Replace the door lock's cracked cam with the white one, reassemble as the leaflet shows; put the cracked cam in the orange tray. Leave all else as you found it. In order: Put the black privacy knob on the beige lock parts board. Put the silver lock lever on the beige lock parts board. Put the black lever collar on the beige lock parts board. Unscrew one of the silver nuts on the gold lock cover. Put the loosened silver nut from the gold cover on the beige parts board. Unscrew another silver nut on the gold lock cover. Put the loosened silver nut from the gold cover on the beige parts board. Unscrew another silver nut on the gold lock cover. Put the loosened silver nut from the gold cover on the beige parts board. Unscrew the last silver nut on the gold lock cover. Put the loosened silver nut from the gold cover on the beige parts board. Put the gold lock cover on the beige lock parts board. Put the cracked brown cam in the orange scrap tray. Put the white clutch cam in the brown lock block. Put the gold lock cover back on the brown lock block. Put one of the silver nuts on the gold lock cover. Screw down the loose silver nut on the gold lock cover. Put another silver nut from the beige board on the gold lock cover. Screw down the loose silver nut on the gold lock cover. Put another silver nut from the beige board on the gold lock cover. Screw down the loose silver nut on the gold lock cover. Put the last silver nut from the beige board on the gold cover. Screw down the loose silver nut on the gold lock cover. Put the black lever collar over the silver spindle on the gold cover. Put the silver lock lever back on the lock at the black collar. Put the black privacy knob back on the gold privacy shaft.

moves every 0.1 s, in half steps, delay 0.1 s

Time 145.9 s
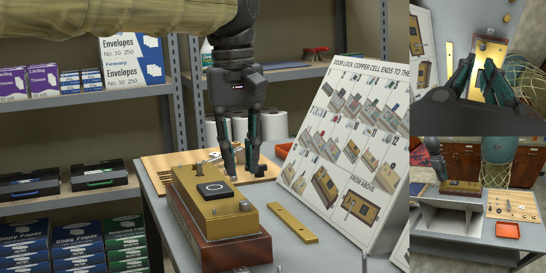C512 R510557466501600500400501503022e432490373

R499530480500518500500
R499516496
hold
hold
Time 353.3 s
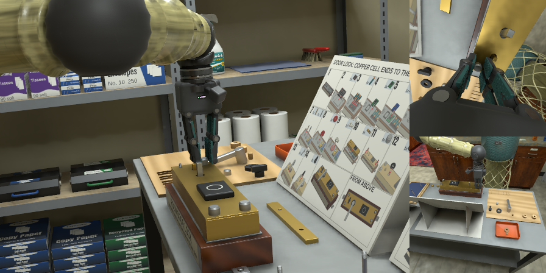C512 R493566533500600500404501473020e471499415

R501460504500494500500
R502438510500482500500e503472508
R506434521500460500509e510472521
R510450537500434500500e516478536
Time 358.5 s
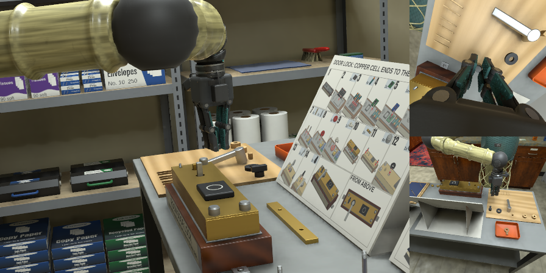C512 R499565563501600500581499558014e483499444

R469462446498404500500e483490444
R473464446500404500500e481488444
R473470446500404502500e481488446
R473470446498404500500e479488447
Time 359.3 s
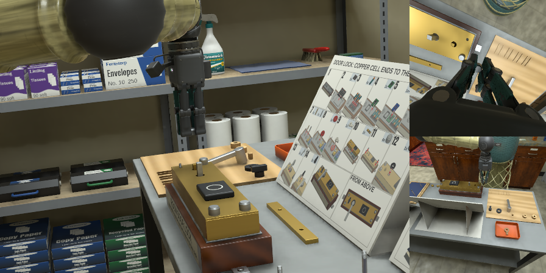C512 R486555540501600500453500588013e473497420

R476518451500414500500e476514451
R479536459498426500500e479520461
R486542474498452500500e488526476
R494530489500478500500
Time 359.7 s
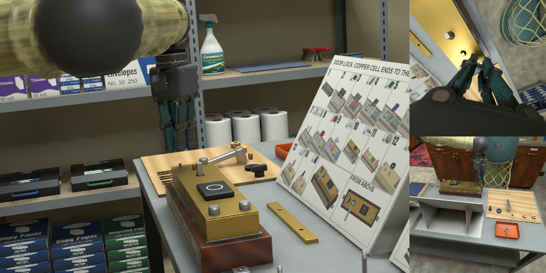C512 R482561530501600500414501551013e469501411

R498520498
R498510502
R500498502500500500500
hold
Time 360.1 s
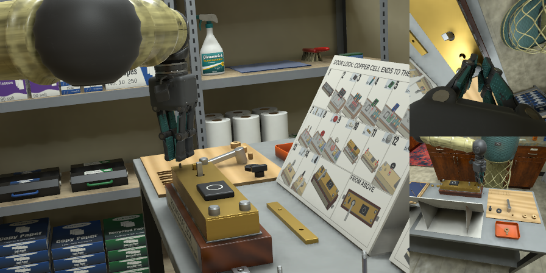C512 R482563530501600500413501550013e469501411

R500498500500500500490
R500502500
R500508500
R498512500
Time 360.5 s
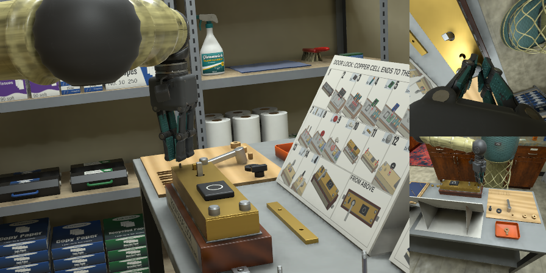C512 R482564530501600500413501550013e469502411

R498512502
R500510502
R500508500
R500508500
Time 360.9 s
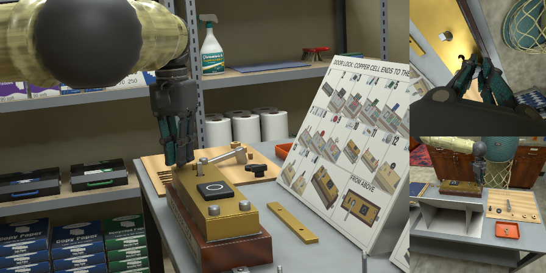C512 R482566530501600500413501550013e469502411

R500508500
hold
hold
R500502500500542500500e500508498
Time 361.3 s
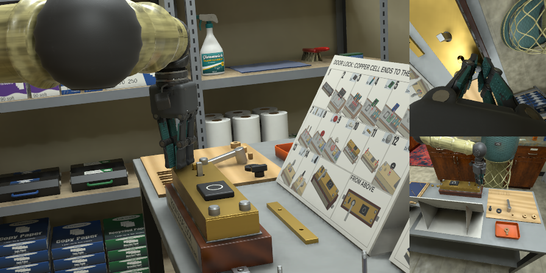C512 R482567530501600500415501553013e469503411

R500502500500586500500e500510498
R500502500500602500500
R500502500500602500500e500504500
R500502500500602500500e500508498
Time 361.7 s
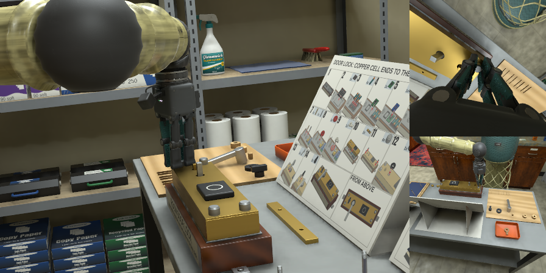C512 R482567530501600500474500596013e469504411

R500502500500602500500e500506500
R500502500500602500500e500504500
R500502500500602500500e500506500
R500502500500602500500
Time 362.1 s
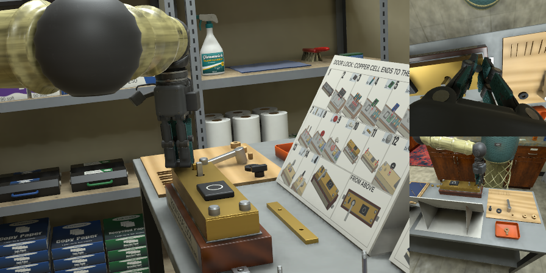C512 R482567530501600500548499588013e469505411

R500502500500602500500e500504500
R500502500500602500500e500508500
R500502500500602500500e500506500
R500502500500602500500e500504500
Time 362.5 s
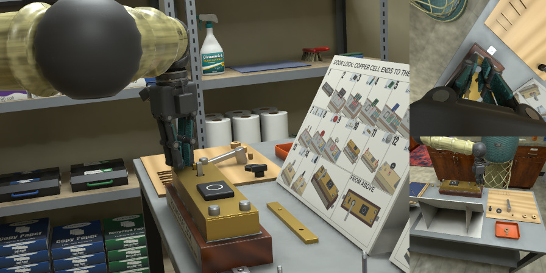C512 R482567530501600500592499540013e469505411

R500502500500604500500e500506500
R500502500500604500500
R500502500500602500500e500504500
R500502500500602500500e502510500
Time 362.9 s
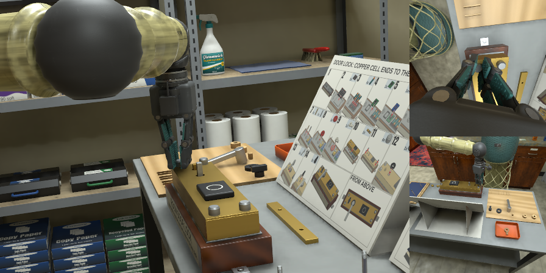C512 R482567530501600500593499464013e469505411

R500502500500602502500
R500502500500602500500
R500502500500602500500
R500502500500602500500
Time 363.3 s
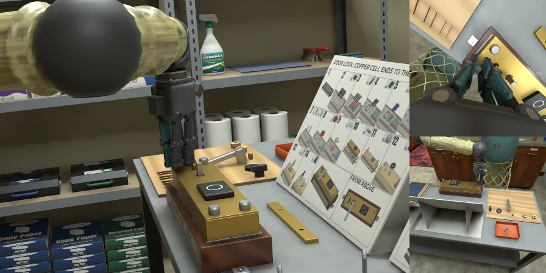C512 R482567530501600500534500406013e468504411

R500502500500602500500
R500502500500602502500
R500502500500602502500
R500502500500602500500
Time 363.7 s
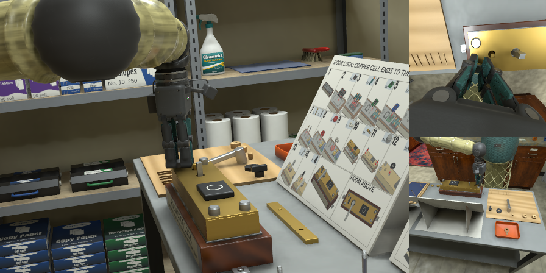C512 R482567530501600500468501405013e468499411

R500502500500602500500
R500502500500602500500
R500502500500582500500
R500502500500542500500
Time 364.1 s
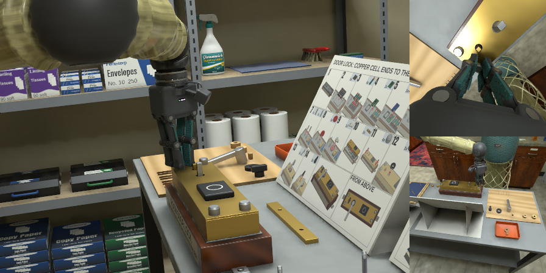C512 R482567530501600500412501452013e468495411

R500500500500510500515
R500498500500498500506
R500496500500476500500
R498496502500438500500
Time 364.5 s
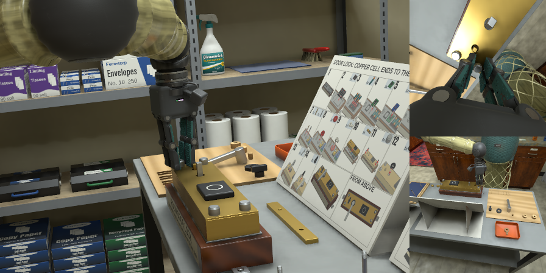C512 R482567530501600500418501442019e468495411

R498498502500410500500
R500500502500400500500
R500500500500398500500
R500500500500398500500e503604491
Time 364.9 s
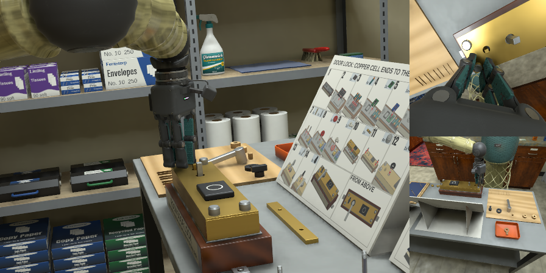C512 R482566530501600500478500402019e468491412

R498500500500398500500e502622489
R502506498500388500500
R502504498500388500500e500528498
R498496502500396498500
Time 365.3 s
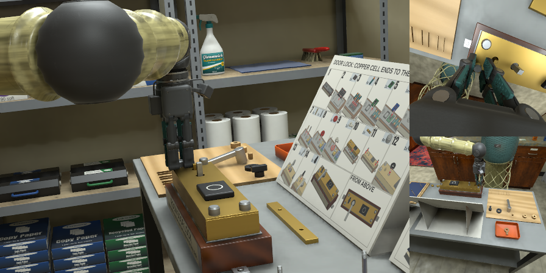C512 R482567530500600500545500410019e468506411

R496500503500398498500e502500502
R500500500500400500500
R502500500500398500500e500500500
R500500500500398500500
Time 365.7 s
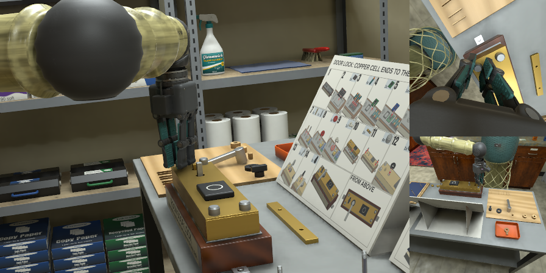C512 R482567530501600500597499475019e469505411

R498498502500400500500e502504500
R500496502500398500500
R498502500500398500500e500498500
R500502500500400500500
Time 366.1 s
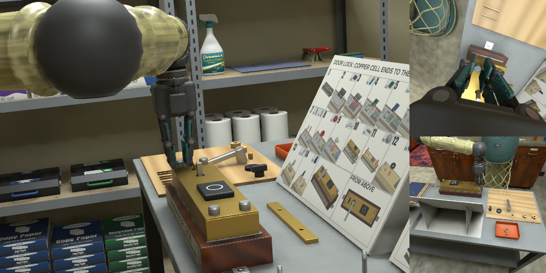C512 R481567530500600500592500540019e469505411

R500498500500398500500e500502498
R500496500500398500500
R498502500500398500500e500500498
R500500502502400500500
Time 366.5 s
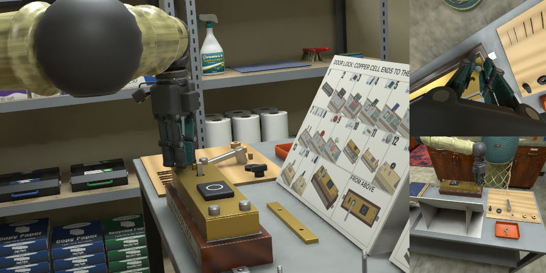C512 R482567530501600500538500592019e469504411

R500502500500400500500e500500498
R500500500500398500500
R498500502500398500500e502500498
R500498502500400500500e500502500
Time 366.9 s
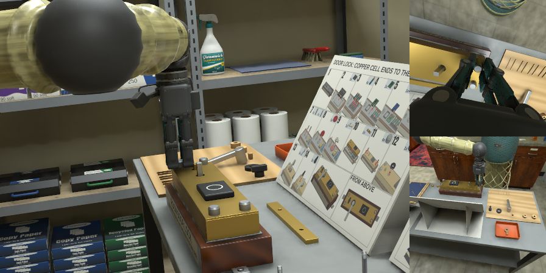C512 R482567530500600500464500593019e469504411

R498500500500398500500e500500498
R498502500500400500500e500500498
R500500500502432500500
R502498500500474500481
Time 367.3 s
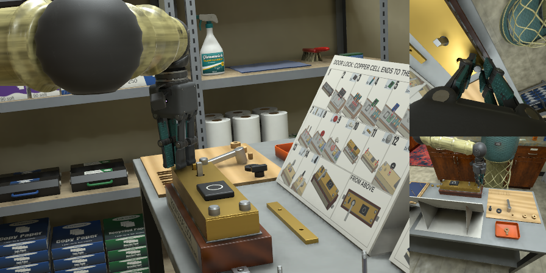C512 R481567530501600500414500551019e469504411

R500498500
R498500502500500500500
hold
R500500500500504500500
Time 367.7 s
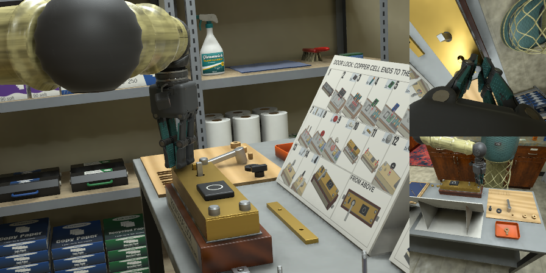C512 R482567530501600500413500549014e469503411

R500500500500534500500e500504500
R500500500500574500500e500504498
R500500500500598500500e500504500
R500500500500602500500e500502500
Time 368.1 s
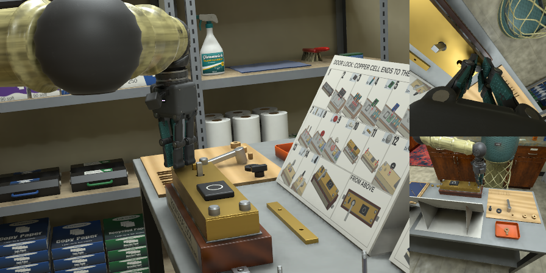C512 R482567530501600500453500588014e469504411

R500500500500602500500e500502500
R500500500500602500500e500502500
R500500500500602500500e500502500
R500500500500602500500e500502502
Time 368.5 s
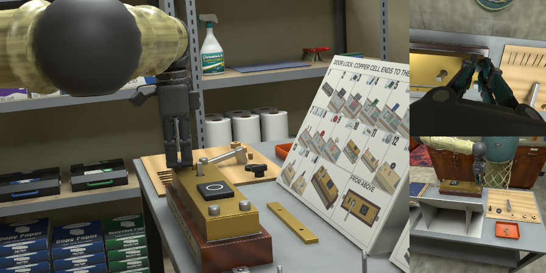C512 R482567530501600500517500599014e468504410

R500500500500602500500e500504502
R500500500500602500500e500504502
R500500500500602500500e500502502
R500500500500602500500e500502502
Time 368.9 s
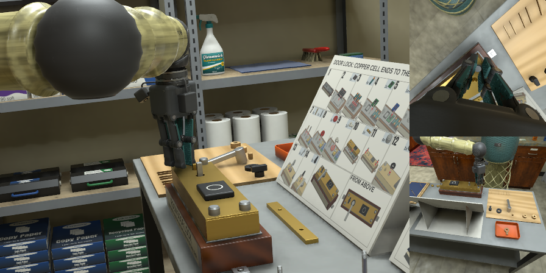C512 R482567530501600500581499559014e468505410

R500500500500602500500e500502502
R500500500500602500500e500504502
R500500500500602500500e500504500
R500498500500602502500e500502500
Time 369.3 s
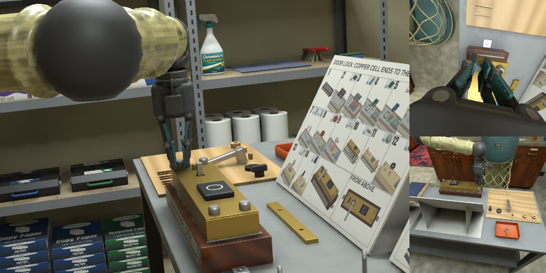C512 R482567530501600500597499478014e468506411

R500498500500602502500e500502500
R500498500500602500500e500502500
R500498500498602500500e500502502
R500498500498602500500e500502502
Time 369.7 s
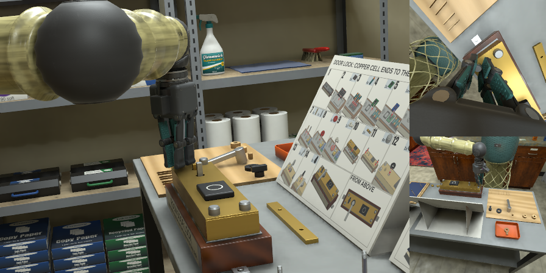C512 R482567530501600500554500416014e468506411

R500498500500602500500
R500498500500602500500e500502500
R500498500500602500500e500508500
R500498500500602500500e500506500
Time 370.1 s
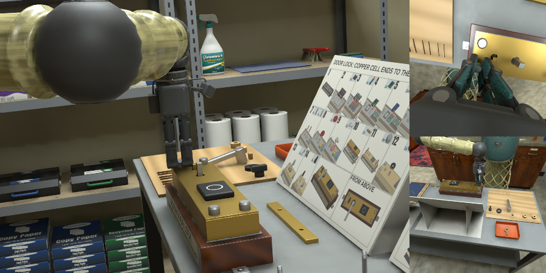C512 R482567530501600500490500400013e468507411

R500498500500602500500e500502500
R500498500500602500500
R500498500500602500500e500502500
R500498500500588500500
